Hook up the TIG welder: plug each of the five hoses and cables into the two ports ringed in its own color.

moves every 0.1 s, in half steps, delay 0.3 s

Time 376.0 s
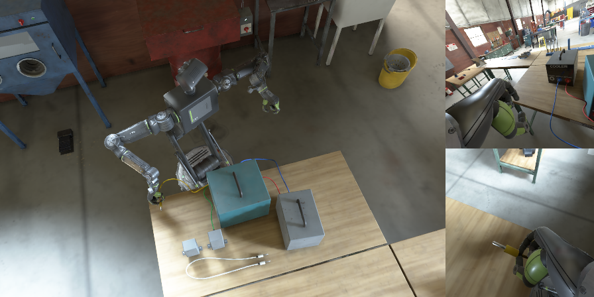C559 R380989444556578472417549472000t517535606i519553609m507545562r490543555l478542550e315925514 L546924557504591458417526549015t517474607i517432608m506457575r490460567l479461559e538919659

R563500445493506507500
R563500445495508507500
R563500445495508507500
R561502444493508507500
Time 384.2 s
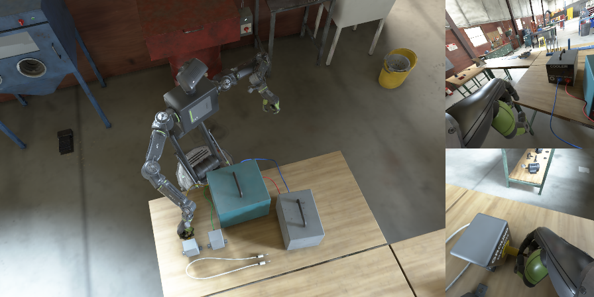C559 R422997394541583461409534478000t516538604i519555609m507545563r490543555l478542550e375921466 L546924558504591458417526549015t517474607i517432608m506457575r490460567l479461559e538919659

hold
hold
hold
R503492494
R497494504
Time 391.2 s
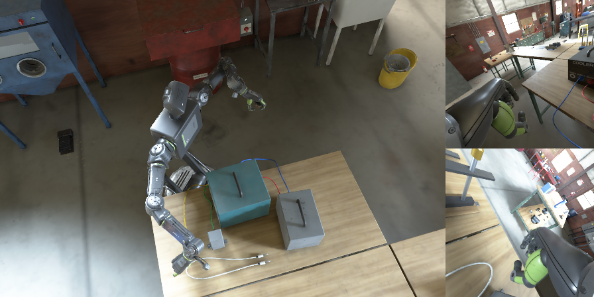C559 R421960344491599511425500434015t517526606i517569608m506543574r490540566l478539560e389906409 L526925563520591463404526512015t517474607i517432608m506457575r490460567l479461559e479920653

R497510504
R497528504
R498552502
R498568502
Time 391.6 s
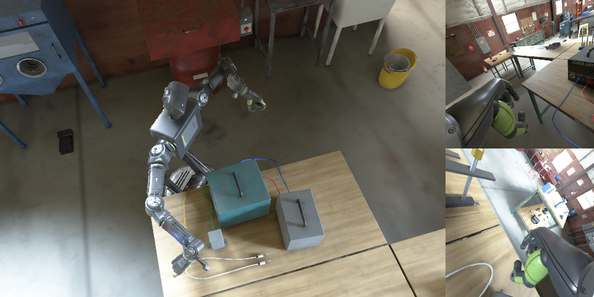C559 R421960343491599511425500434015t517526606i517569608m506543574r490540566l478539560e389906409 L526924563520591463404526512015t517474607i517432608m506457575r490460567l479461559e479920653

R495578503
R495578503
R497576504
R497574506e518526499
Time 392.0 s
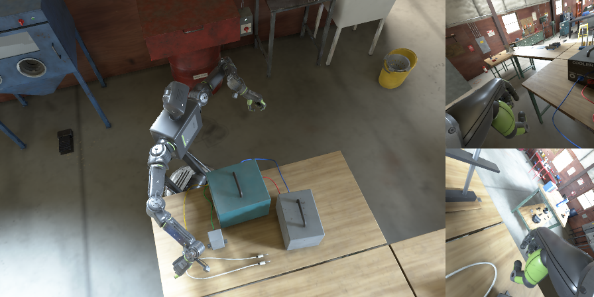C559 R420971343491599511425500434015t517526606i517569608m506543574r490540566l478539560e390911409 L526925563520591463404526512015t517474607i517432608m506457575r490460567l479461559e479920653

R495564505
R497552504498502500500
R498538502
R500524502
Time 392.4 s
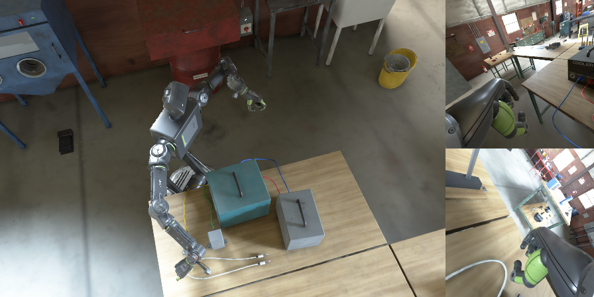C559 R420989344491599511424500434015t517526606i517569608m506543574r490540566l478539560e392917409 L526924563520591463404526512015t517474607i517432608m506457575r490460567l479461559e479920653

R498510502
hold
hold
hold
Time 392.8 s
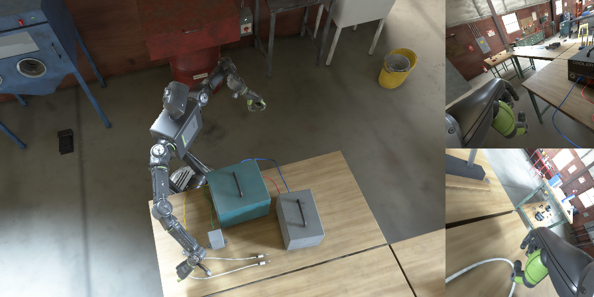C559 R420998344491599510424500435015t517526606i517569608m506543574r490540566l478539560e395921409 L526924563520591463404526512015t517474607i517432608m506457575r490460567l479461559e479920653

hold
R500514510
R501532518
R499544518500498500500
R498544512
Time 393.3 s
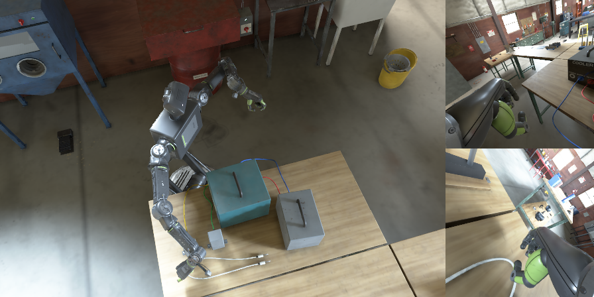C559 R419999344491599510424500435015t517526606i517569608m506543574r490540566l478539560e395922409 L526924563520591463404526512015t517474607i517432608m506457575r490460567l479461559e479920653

R499530506
R502516502
R500504502
hold
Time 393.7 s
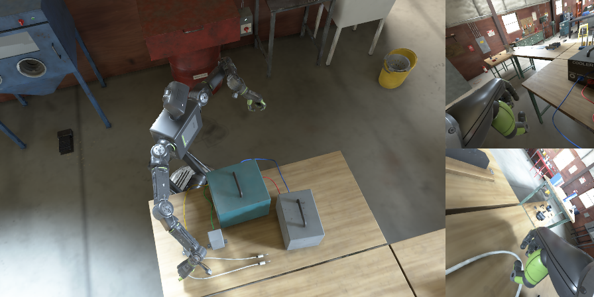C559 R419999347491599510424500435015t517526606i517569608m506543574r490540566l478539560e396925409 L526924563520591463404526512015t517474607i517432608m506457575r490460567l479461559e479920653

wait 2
R498500502
R498502502
R500502502
R500502502
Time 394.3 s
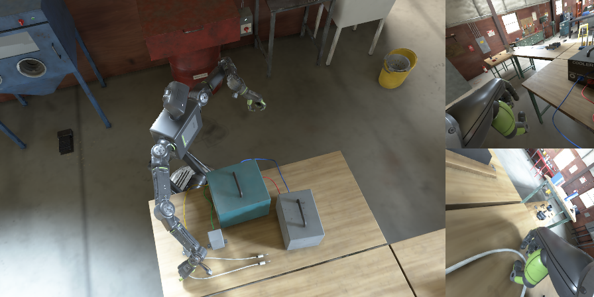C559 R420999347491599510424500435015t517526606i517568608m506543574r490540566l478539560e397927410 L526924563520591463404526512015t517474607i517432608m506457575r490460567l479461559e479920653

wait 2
Rt500505500i500496500
hold
Ri500496501
Ri500496501
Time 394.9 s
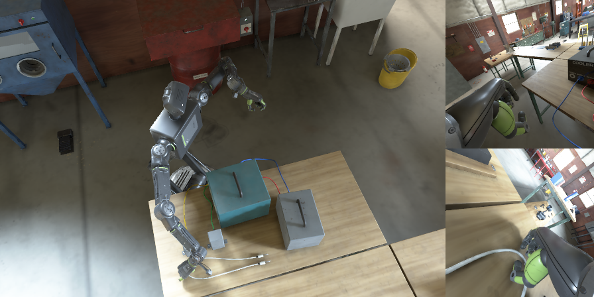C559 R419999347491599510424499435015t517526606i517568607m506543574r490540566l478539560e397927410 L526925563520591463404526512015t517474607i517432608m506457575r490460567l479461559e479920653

Ri500496501
Rt500502500i500496500
Rt500503500i500496500
Rt500503500i500496501
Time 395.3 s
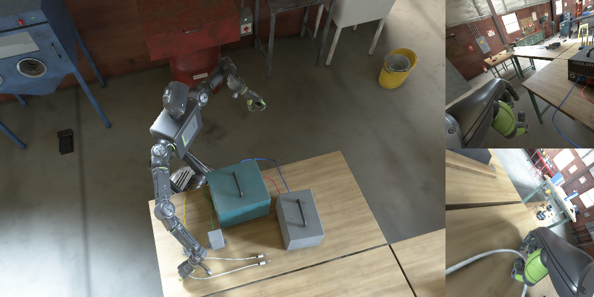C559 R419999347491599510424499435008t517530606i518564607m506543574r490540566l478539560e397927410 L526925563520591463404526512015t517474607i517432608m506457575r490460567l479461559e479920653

Rt500503500i500496501
Rt500503500i500496501
Rt500503500i500496500
Rt500503500i500496500
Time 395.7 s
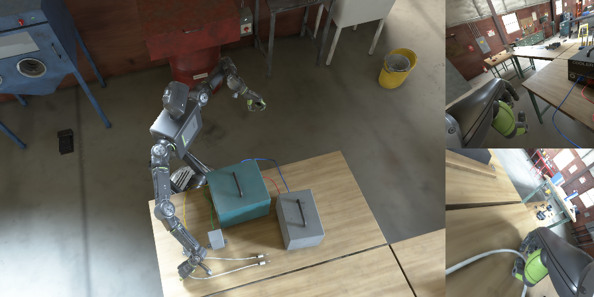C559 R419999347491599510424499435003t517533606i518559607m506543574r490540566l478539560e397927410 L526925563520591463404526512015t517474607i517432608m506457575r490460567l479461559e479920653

Rt500497500i500496500
Ri500496501
Ri500496500
Ri500496500
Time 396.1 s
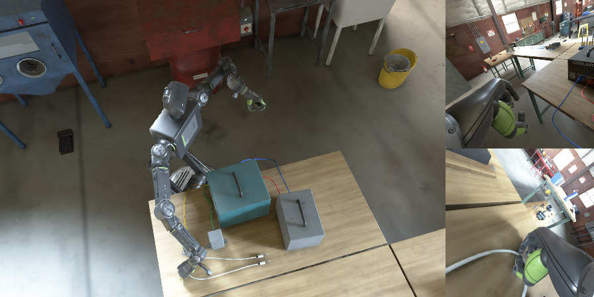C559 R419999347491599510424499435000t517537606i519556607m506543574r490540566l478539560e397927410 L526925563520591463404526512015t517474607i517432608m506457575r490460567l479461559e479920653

Ri501496499
Ri500496499
hold
Rt500503499i500498500r500500499l501500499
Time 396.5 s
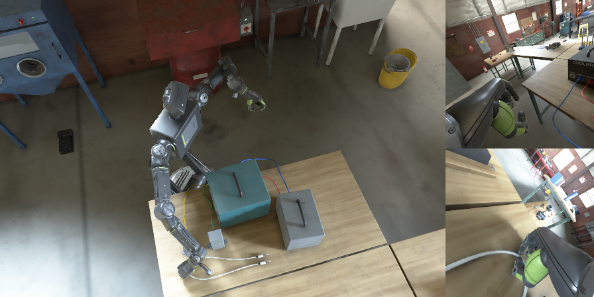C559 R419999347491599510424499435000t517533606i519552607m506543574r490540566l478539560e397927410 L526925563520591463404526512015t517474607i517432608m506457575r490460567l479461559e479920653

Rt501507498i501496498m500500497r500500497l501500497
Rt501509496i501493496
Rm500500497r500500497l501500497
Rt501508496m500500497r500500497l501500497
Rt500509496m500500497r500500497
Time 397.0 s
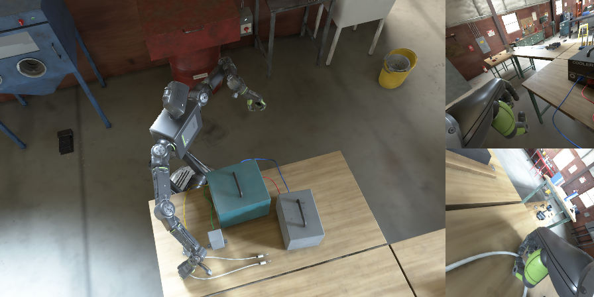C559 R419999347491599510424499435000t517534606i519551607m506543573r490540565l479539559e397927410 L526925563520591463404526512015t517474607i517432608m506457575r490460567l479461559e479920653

Rm500500497r500500497l500500498
Rm500500497r500500497l500500498
Rm500500497l500501498
Rm500500497r500501498l500501498
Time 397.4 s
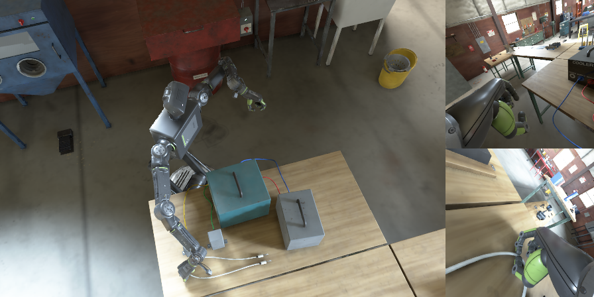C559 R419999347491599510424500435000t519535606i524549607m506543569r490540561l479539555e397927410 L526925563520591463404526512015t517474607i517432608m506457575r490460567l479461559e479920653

R500498502m500501498r500501498
R500494502m500501498l500501499
R500488502m500501499r500501499
R500480502l500501499
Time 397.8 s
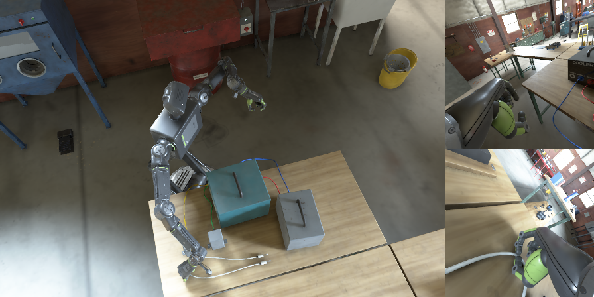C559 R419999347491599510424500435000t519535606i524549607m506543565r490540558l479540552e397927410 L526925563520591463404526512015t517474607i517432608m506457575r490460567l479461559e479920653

R498474502t499507497i496496497r499501499l500501499
R498468502t499505498i496497498r499502499l500501500e493482497
R500468502m500500501r500501500l500500501e492480499
R500466502r500500501e490482498
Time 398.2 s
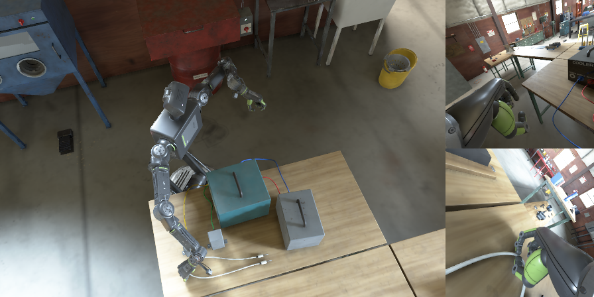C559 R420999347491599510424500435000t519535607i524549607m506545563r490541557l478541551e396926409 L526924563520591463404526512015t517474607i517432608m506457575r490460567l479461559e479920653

R498468502m500500502e490486498
R500474502r500500501e494486499
R499482504l501500501
hold
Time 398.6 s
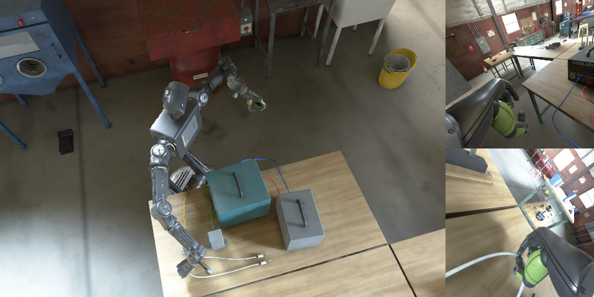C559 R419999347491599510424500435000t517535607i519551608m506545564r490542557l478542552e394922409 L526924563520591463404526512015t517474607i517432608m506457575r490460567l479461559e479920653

R498496502
hold
hold
hold
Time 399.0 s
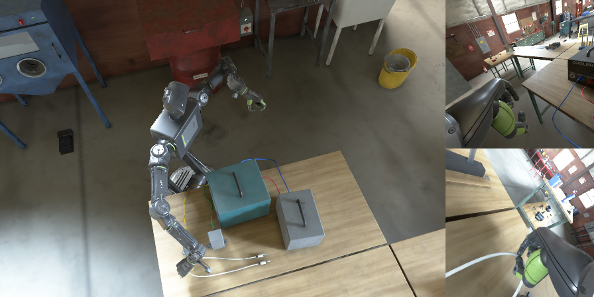C559 R420998347491599510424500435000t517535607i519551608m506545565r490542558l478541552e392920409 L526925563520591463404526512015t517474607i517432608m506457575r490460567l479461559e479920653

R500486502
R500472502
R504446503
R507426503
R511416504498494500500
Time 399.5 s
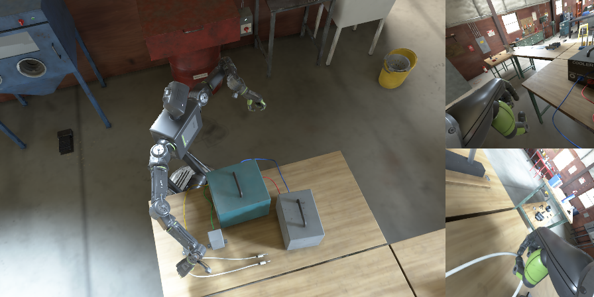C559 R420997347491599510424500435000t517535607i519551608m506545565r490542558l479541553e392919409 L526924563520591463404526512015t517474607i517432608m506457575r490460567l479461559e479920653

R517414505496490499500
R523416508494488499500i501495497
R527418507492486499500e489468502
R529420507492484499500t501506497m500500499r500500499l500500499
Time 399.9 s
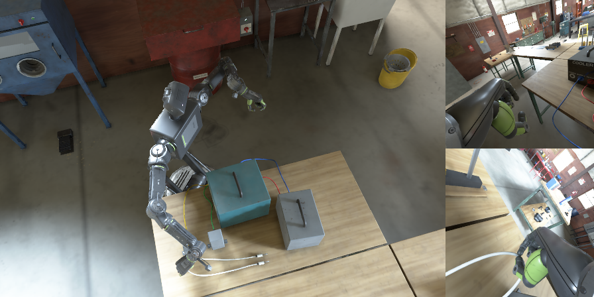C559 R421983347491599509426499433000t517535607i519551608m506545565r490542558l479541553e388914408 L526924563520591463404526512015t517474607i517432608m506457575r490460567l479461559e479920653

R529418507494486501500t501507497i501494496
R529420509494486501500i501493496m500500499r500501498
R531420510492486499500t501508496i502492495m500500499
R535422511490484500500t501509495
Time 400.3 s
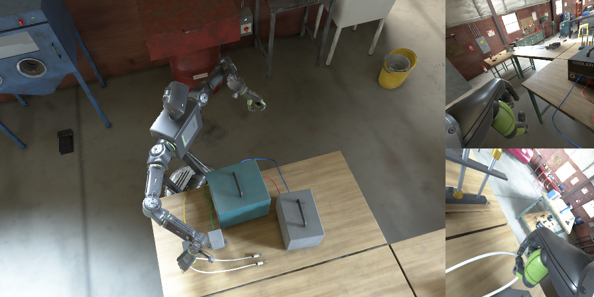C559 R427966348491600503433496426000t517535607i519550608m506545565r490542558l479541552e385908409 L526924563520591463404526512015t517474607i517432608m506457575r490460567l479461559e479920653

R538424513489482502500i501492494
R544426516487480502500l500500499e513472505
R543428518485480503500e511472506
R547430519483478503500e513472506
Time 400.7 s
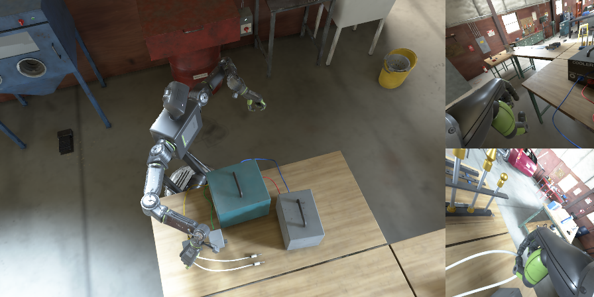C559 R434949350491600496441491419000t517535607i519550608m506544563r490543556l478541551e385903409 L526925563520591463404526512015t517474607i517432608m506457575r490460567l479461559e479920653

R547432519483478503500m500501499
R547432521483478503500
R547432521483478503500t501507497i501494496
R547432519483478503500t501508496i502493495
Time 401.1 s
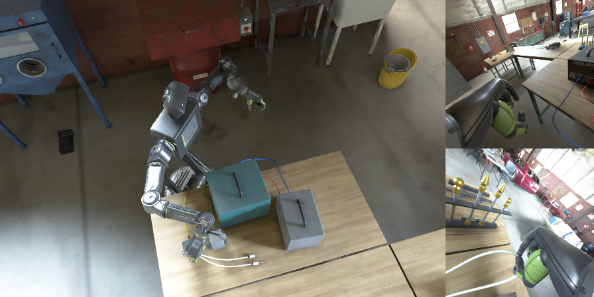C559 R444934353490598484455481413000t517535607i519550608m506544563r490543556l478541551e388897411 L526925563520591463404526512015t517474607i517432608m506457575r490460567l479461559e479920653

R547432519484478501500i502492495
R549432521484478501500t501509495e518472512
R547432521483478503500e518468513
R545432521483478503500
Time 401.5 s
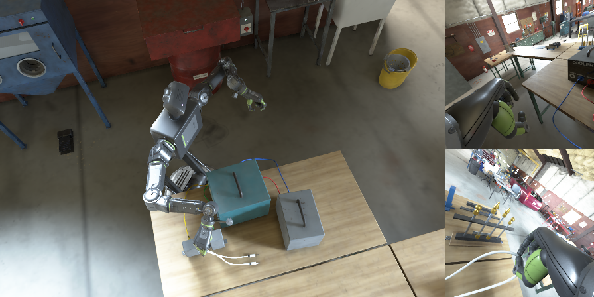C559 R454919356492595470470469410000t517535607i519550608m506545562r490543556l478541551e391893412 L526925563520591463404526512015t517474607i517432608m506457575r490460567l479461559e479920653

R541436518483480503500
R526460511490488500500
hold
R498498500500498500500
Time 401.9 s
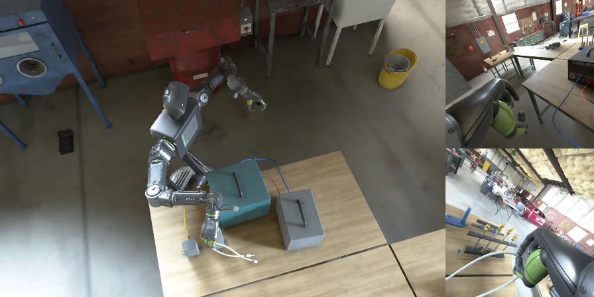C559 R465905360496590458486457411000t517535607i519550608m506545562r490543556l478541551e395887415 L526924563520591463404526512015t517474607i517432608m506457575r490460567l479461559e479920653

hold
hold
hold
hold
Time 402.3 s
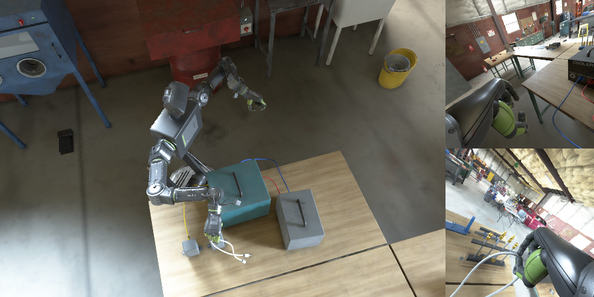C559 R469900361498588453491453412000t517535607i519550608m506545562r490543556l478541551e397885415 L526925563520591463404526512015t517474607i517432608m506457575r490460567l479461559e479920653

hold
hold
R517470509492492501500
R536442517486482501500
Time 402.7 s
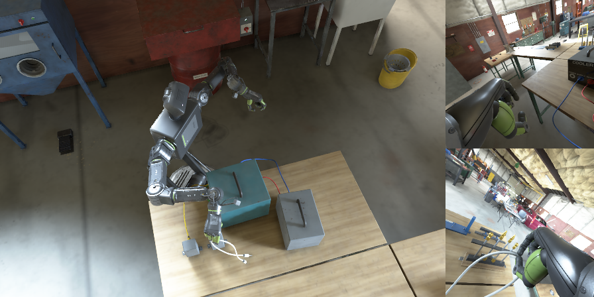C559 R469900361498588453492453412000t517535607i519550608m506545562r490543556l478541551e397885415 L526925563520591463404526512015t517474607i517432608m506457575r490460567l479461559e479920653

R541426522483478503500
R536426523481478503500e508474514
R532422524480476498500e500474512
R524422523479476494500e494480509
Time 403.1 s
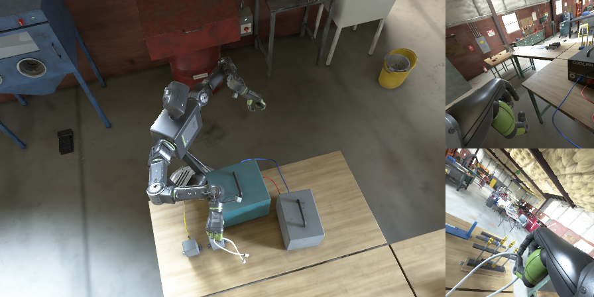C559 R473894362501586449498449414000t517535607i519550608m506545562r490543556l478541551e398883416 L526924563520591463404526512015t517474607i517432608m506457575r490460567l479461559e479920653

R518422522479478494500e491486506
R516422521479478494500e491488506
R516420521477478494500e489488506
R514422523477478494500e487488506
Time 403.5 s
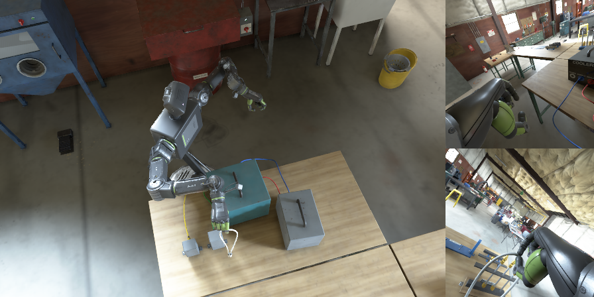C559 R481877367511577438511437423000t517535607i519550608m506545562r490543556l478541551e398878419 L527925563520591463404526512015t517474607i517432608m506457575r490460567l479461559e479920653

R510420522479478494500e485490503
R505420519479478494500e487490504
R501418516485482495500e492484509
R497416516493488497500e503480515
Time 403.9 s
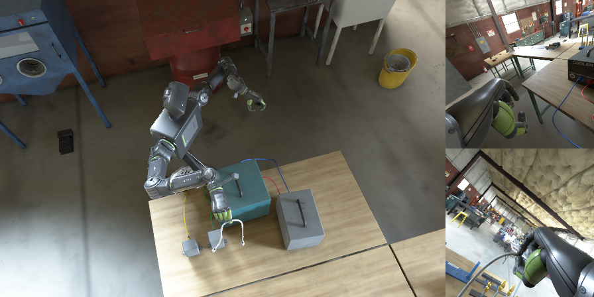C559 R485860371525565429520424438000t517535607i519550608m506545562r490543556l478541551e396875420 L526924563520591463404526512015t517474607i517432608m506457575r490460567l479461559e479920653

R495414517495490495500e508474520
R491416515495490495500e507474520
R489414514494490497500e508472522
R487414514496490497500
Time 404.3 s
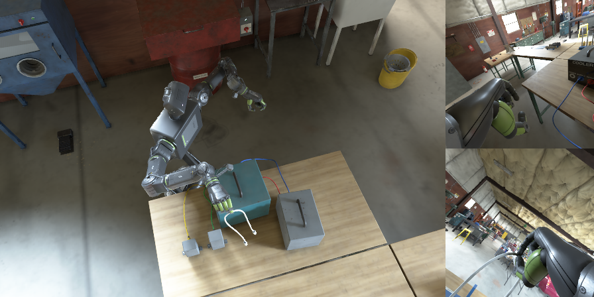C559 R487843375536557426525418449000t517535607i519550608m506545562r490543556l478541551e394872422 L526924563520591463404526512015t517474607i517432608m506457575r490460567l479461559e479920653

R487416514496490497500
R488418512494492497500
R490428510494494497500
R492442509496494497500
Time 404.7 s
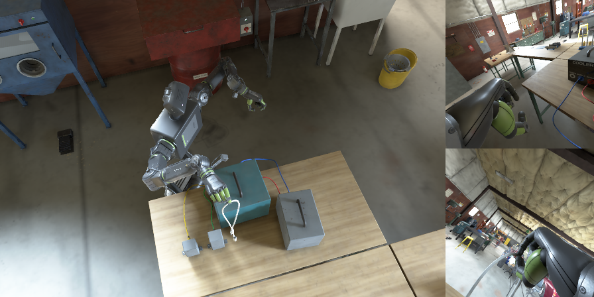C559 R485824378543553427526415454000t517535607i519550608m506545562r490543556l478541551e396866427 L526925563520591463404526512015t517474607i517432608m506457575r490460567l479461559e479920653

R493458507
R493474505498498498500
R495486503
hold
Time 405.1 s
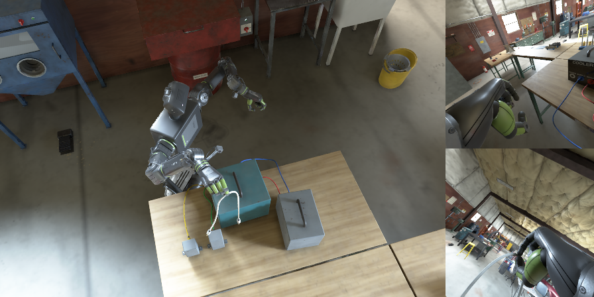C559 R484809380548551428528414458000t517535607i519550608m506545562r490543556l478541551e401861433 L526925563520591463404526512015t517474607i517432608m506457575r490460567l479461559e479920653

R496498499
hold
hold
hold
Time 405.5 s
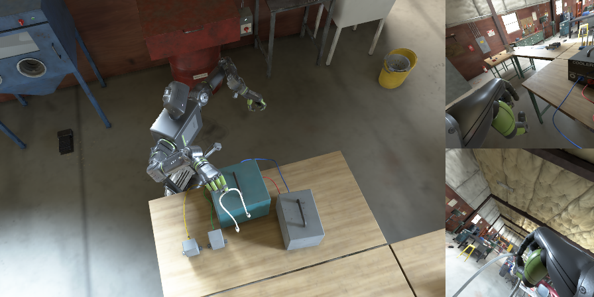C559 R484806381549550428528413459000t517535607i519550608m506545562r490543556l478541551e402860434 L526925563520591463404526512015t517474607i517432608m506457575r490460567l479461559e479920653

hold
hold
R494498499
hold
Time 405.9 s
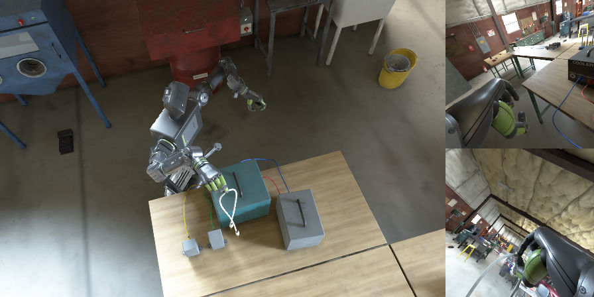C559 R484806380549550428527413459000t517535607i519550608m506545562r490543556l478541551e402860434 L526925563520591463404526512015t517474607i517432608m506457575r490460567l479461559e479920653

R496498501
hold
hold
hold
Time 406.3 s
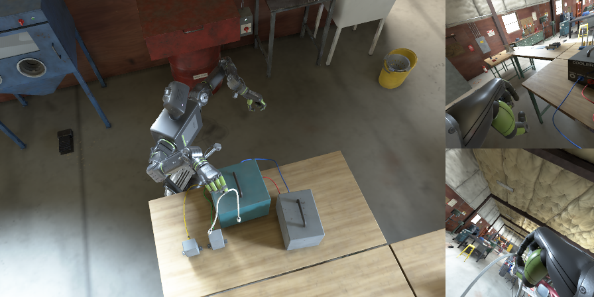C559 R484806380549550428527413459000t517535607i519550608m506545562r490543556l478541551e402860434 L526925563520591463404526512015t517474607i517432608m506457575r490460567l479461559e479920653

hold
hold
hold
hold
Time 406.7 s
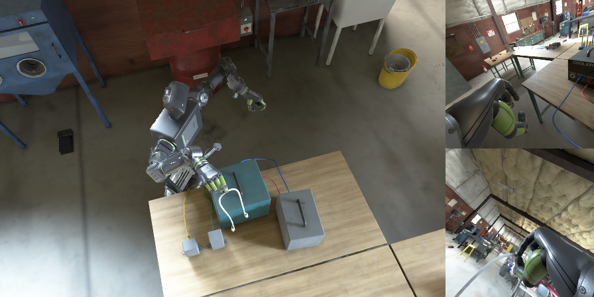C559 R484806380549550428527413459000t517535607i519550608m506545562r490543556l478541551e402860434 L526925563520591463404526512015t517474607i517432608m506457575r490460567l479461559e479920653

hold
hold
hold
hold
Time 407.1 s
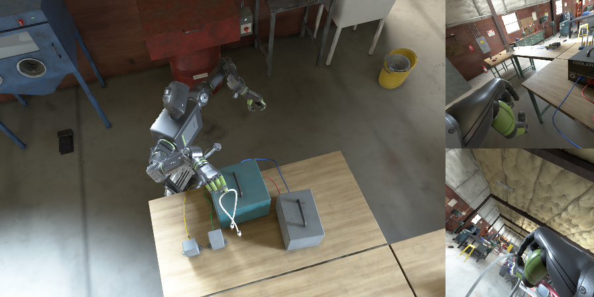C559 R484806380549550428527413459000t517535607i519550608m506545562r490543556l478541551e402860434 L526925563520591463404526512015t517474607i517432608m506457575r490460567l479461559e479920653

hold
hold
hold
hold
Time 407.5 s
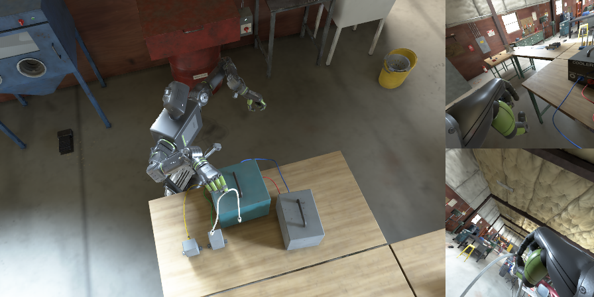C559 R484806380549550428527413459000t517535607i519550608m506545562r490543556l478541551e402860434 L526925563520591463404526512015t517474607i517432608m506457575r490460567l479461559e479920653

hold
hold
hold
hold
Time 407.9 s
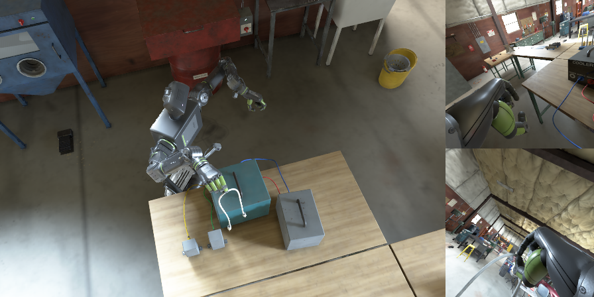C559 R484806380549550428527413459000t517535607i519550608m506545562r490543556l478541551e402860434 L526925563520591463404526512015t517474607i517432608m506457575r490460567l479461559e479920653

hold
hold
hold
hold
